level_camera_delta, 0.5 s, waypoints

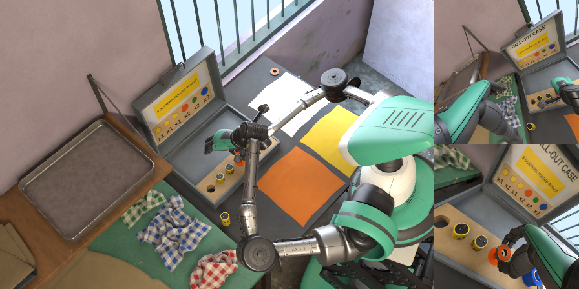R -76 1667 1048, 0 100 0, -71 0 71, 33, tips 15 22 124, 24 70 125, 6 70 125, -10 42 56, -22 42 51. L -96 1356 866, 0 100 0, 88 0 -48, 96, tips 15 12 123, 21 -106 124, 4 -106 125, -13 -107 122, -28 -104 102. Base. Camera 1751, -8 83 55, 100 10 0

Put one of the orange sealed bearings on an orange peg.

R500512501500500500485t501514497i499492498m500495499r500500500l500500500 L500500500 B500500500
